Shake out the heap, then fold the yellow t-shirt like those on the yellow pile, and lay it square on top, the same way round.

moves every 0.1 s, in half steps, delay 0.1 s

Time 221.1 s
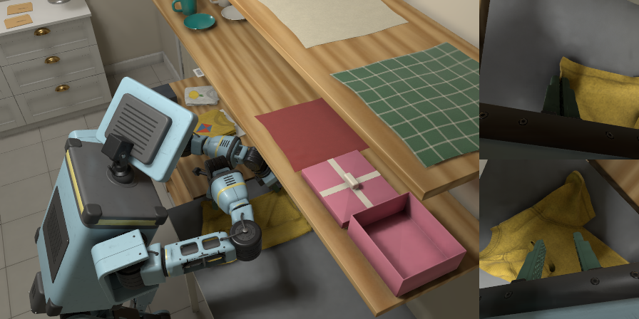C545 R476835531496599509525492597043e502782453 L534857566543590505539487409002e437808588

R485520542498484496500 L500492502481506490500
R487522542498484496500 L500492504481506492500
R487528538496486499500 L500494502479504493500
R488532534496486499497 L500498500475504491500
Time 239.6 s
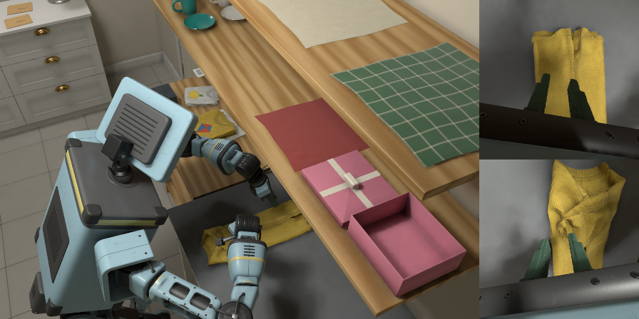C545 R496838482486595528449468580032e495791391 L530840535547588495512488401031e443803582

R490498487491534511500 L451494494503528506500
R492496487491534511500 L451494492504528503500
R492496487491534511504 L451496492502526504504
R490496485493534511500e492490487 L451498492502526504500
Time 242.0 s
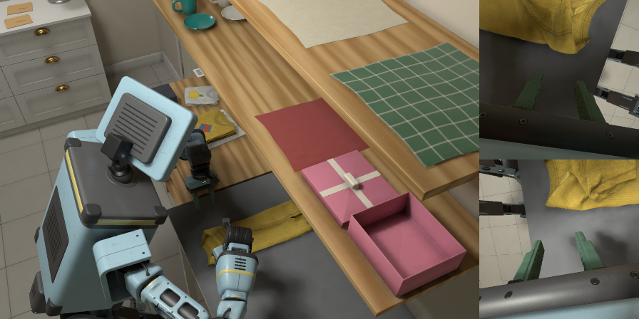C545 R484834465476594522587511549049e486786377 L463833526505596472411492456048e424801606

L492498499500506502503
R500500500 L500500500
hold
hold
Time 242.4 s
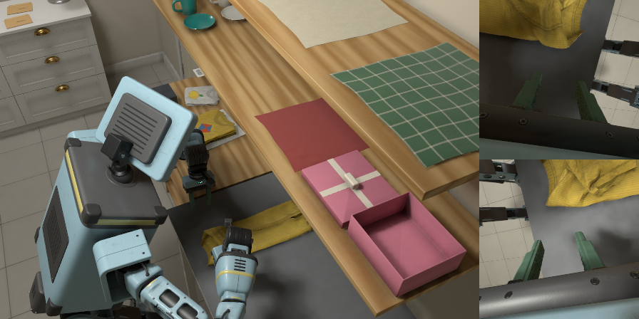C545 R483833464475594522589514543049e485786376 L461833526503596472409491460051e424800606

hold
B500498500
B500492500
B500484500
B500477500
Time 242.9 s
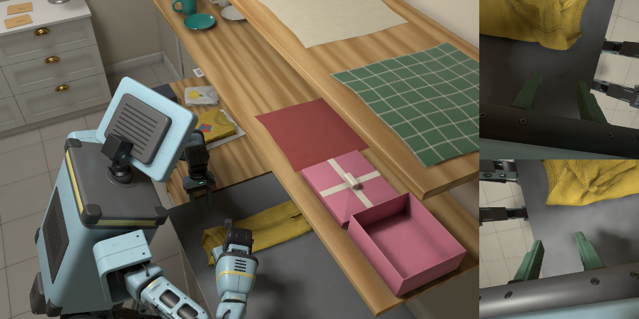C545 R484833464475594522589513543049e486786375 L461833525503596472409491460051e424800605

B500471499
B500469499
B500470500
B500473500
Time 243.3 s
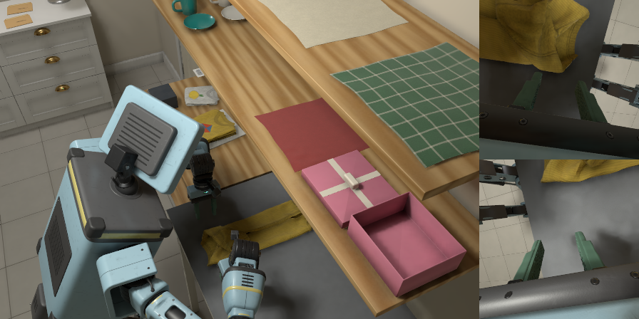C545 R489833451475594522589513543049e490786365 L467833512503596472409491460051e429800595

B500478500
B500485499
hold
hold
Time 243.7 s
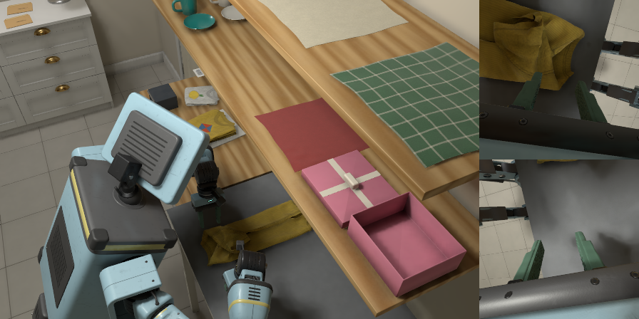C545 R493833443475594522589513543049e494786355 L471833504502596473409491460051e433800586

hold
hold
hold
L500500498
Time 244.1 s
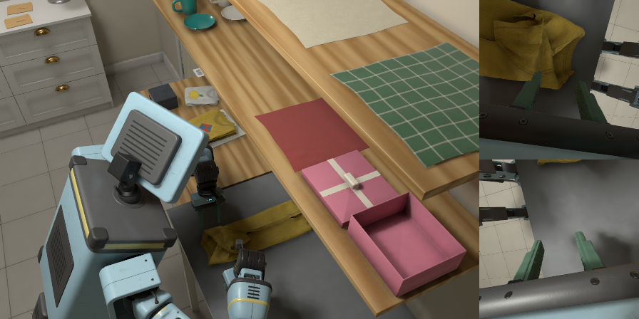C545 R492833444475594522589513543049e494786356 L470833505503596472409491460051e433800586

hold
hold
hold
R483506524502500498500 L494506503500500498500
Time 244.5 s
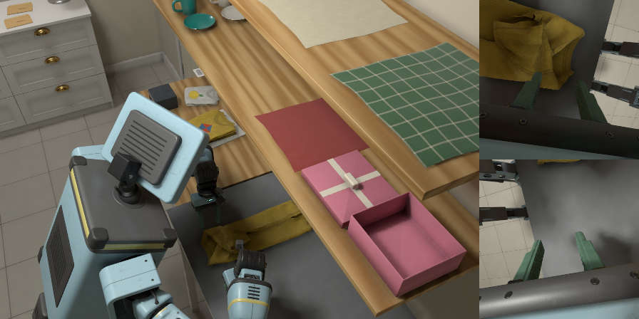C545 R493833444475594522589513543049e494786355 L470833505503596472409491460051e433800586

R466512551503502494500 L487512506499498494500
R459514561503502492500 L483516508499498492500
R459514561505502491500 L483516508499498494503
R459514561505502491500 L485516508499498494500
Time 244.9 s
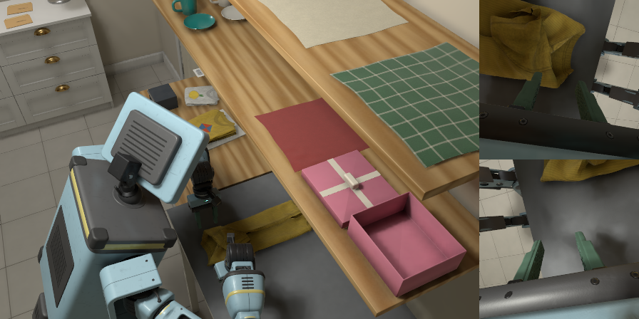C545 R487835452479595524590509543049e499787362 L468835506506596472409494460051e431802588

R459514561505502493500e537506568 L485514508499500494500
R461514561505502493500 L485514508499500492500
R463516559505502493500 L485516506499498494500
R469522546501500496500 L490522503500498496500
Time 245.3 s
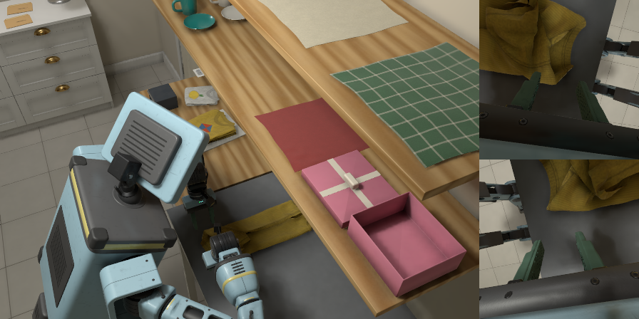C545 R477839467486595528591502541049e507789376 L464839508512595472409499459054e426804591

R482526534 L500528498
R489530528 L503530496
R489532528 L501532496
R487530528 L502530498
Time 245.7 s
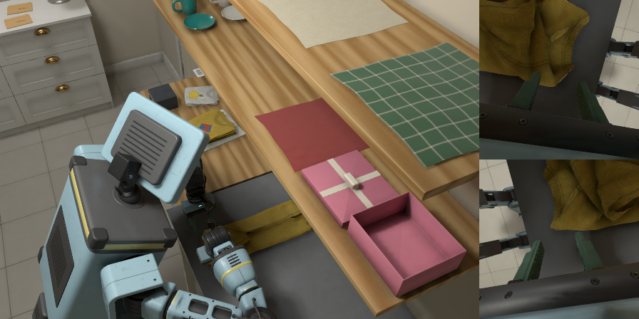C545 R473845474487595528591500542049e511794388 L464845507513595472409500458054e424807591

R487528526 L502528498
R494518517 L502518498
hold
hold
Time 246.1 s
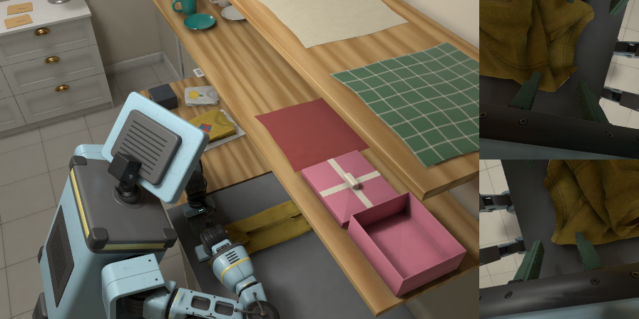C545 R471850479487595528591500542049e512798394 L464850507513595472409500458054e423811591

hold
hold
R500504500 L500504500
R500508500 L500508500
R500510500 L500512500
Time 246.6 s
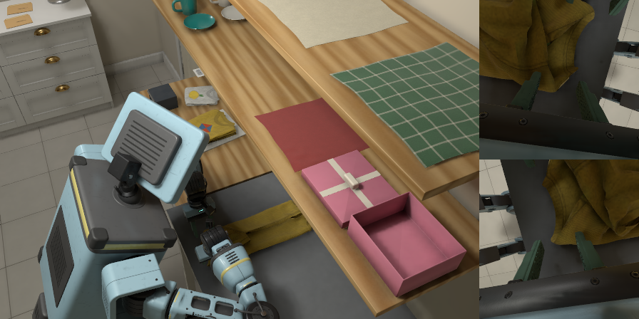C545 R471850479487595528591500542049e512798394 L464850507513595472409500458054e423811590

R500510500 L500512500
R500510500 L498510500
R500512500 L500510500
R498512500 L500510500
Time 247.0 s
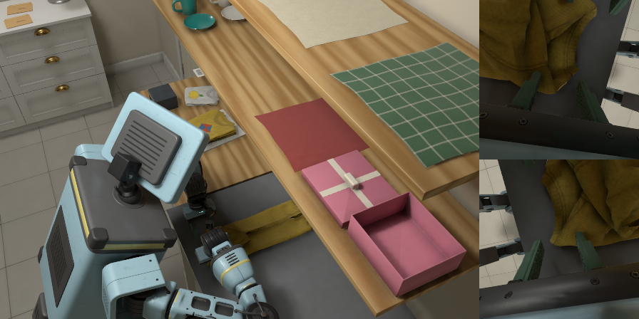C545 R471852479487595528591500542049e511799394 L464852507513595472409500458054e422812590

R498510498502500500500 L500510500
R500510500e500500496 L500510500
R502510500 L500512500
R500510500 L500512500
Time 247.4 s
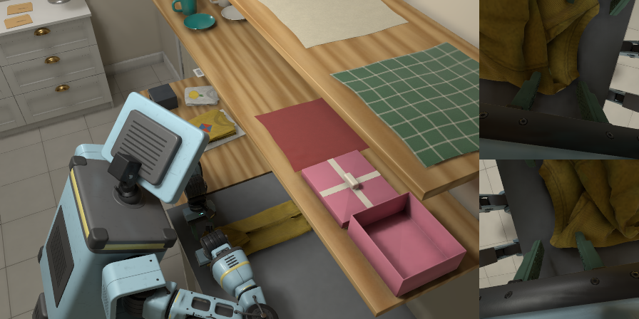C545 R471855479487595529591500542049e511800393 L464855507513595472409500458054e421813590

R500512500 L500510502502500502500
R500512500 L500510500
R500510500 L500512500500500500500
R500510500 L500512500
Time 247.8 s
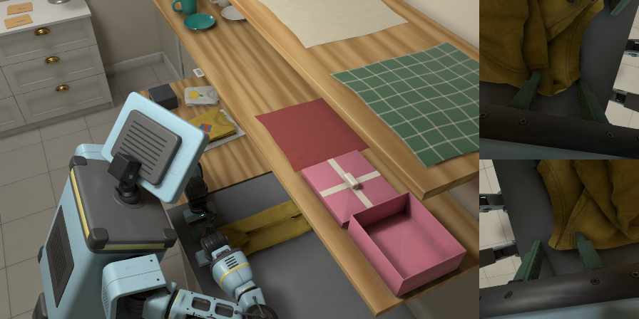C545 R471857479487595529591500542049e511801393 L464857507513595472409500459054e421814590

R500500500 L500500500
hold
hold
hold
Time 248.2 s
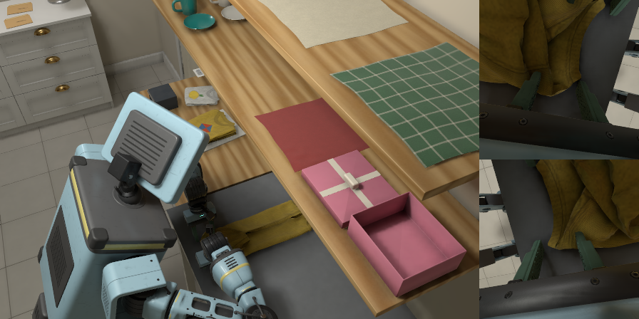C545 R471857479487595529591500542049e511802393 L464857507513595472409500458054e421815590

hold
hold
R500500500500500500493 L500502500500500500492
hold
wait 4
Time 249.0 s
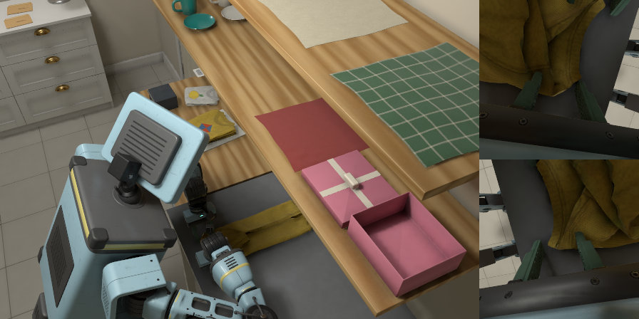C545 R471857479487595529591500542048e511802393 L464857507513595472409501458046e421815590

R500500502500502500492 L498502500500500502490
hold
R500502500 L500504498
R500504500
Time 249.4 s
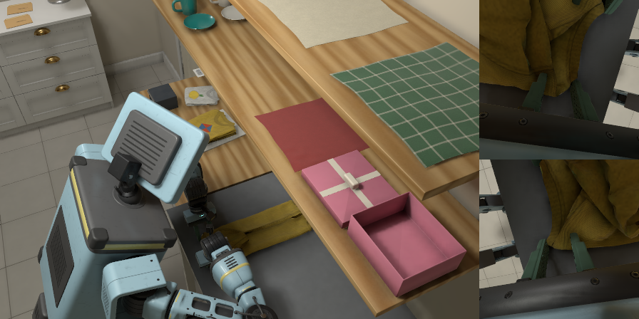C545 R471857479488595529591499541034e511802393 L464857507513595473409500458037e421815590

R500504500500498500490 L498504500498500500490
R500504500500498500490
R498504500 L498504498
L498506498
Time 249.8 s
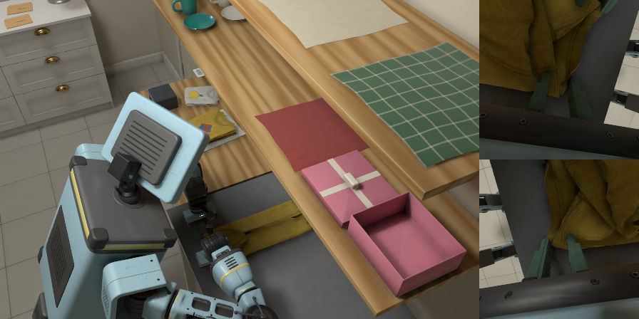C545 R471858479488595529591499542024e511802393 L464857507513595472409500458027e421815590

R498504500498500502490 L498506498500500502490
R498504500498500502490
R496504500500500500493 L498504498500500502491
R496504500500500500493 L498504498500500502491
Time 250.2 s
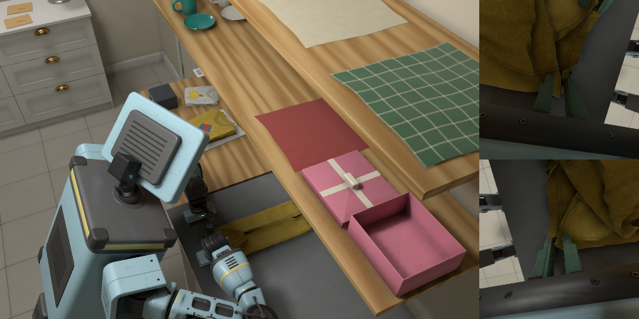C545 R471858479488595529591499541015e511802394 L464857507513595472409501458018e421815590

R496504499498500502495 L498506498500500502495
L498506500500500502495
R498506500
hold
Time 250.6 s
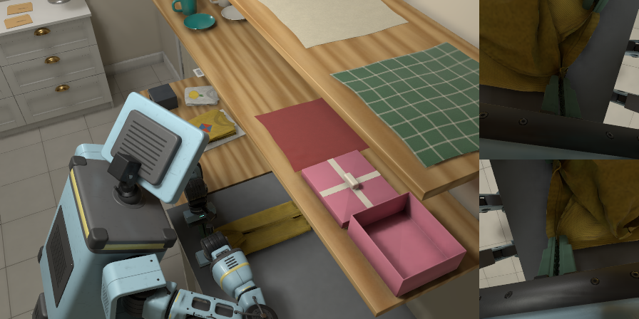C545 R471857479488595529591499541004e511802394 L464857507513595472409500458005e421815590

R498506500500500500500 L498504500500500500500
R498504500 L500506500500500500490
L500506500
hold
R498506500
hold
L500504502
hold
R498504500
L500506500
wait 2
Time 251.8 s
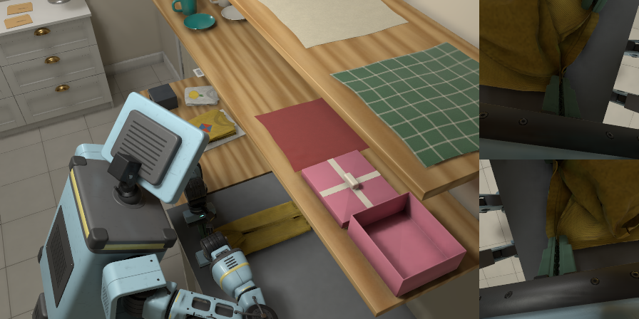C545 R471857479488595529591499541004e511802394 L464857507513595472409500458004e421815590

R498506500
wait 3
R498504500
hold
hold
L500504502
R498506500
L502506500
hold
hold
R498504500 L500506502
hold
hold
R498506500
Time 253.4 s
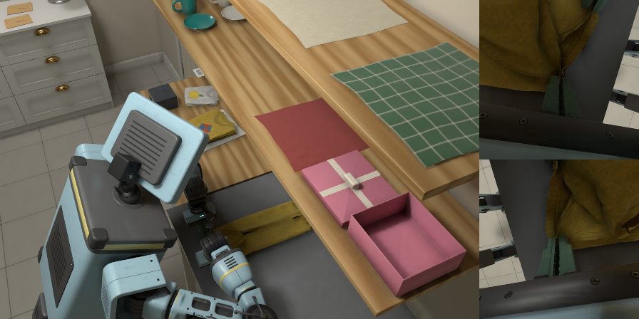C545 R471858479488595529591499541004e511802394 L464857507513595472409500459004e421815590

hold
hold
hold
hold
R498504500
hold
hold
R498506500
L500504502
hold
L500506502
hold
R498504500
hold
R498506500
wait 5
R502490500 L502492504
R506474499498500502500 L505476505
R508464501 L507466505
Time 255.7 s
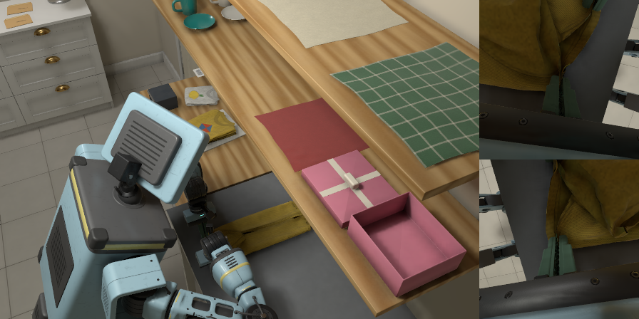C545 R471856479488595529591499541004e511802394 L464856507513595472409500458003e421815590

R508464501 L506464503
R508464499500498502500 L506466503
R508466499 L504468503
R504480500 L502480502
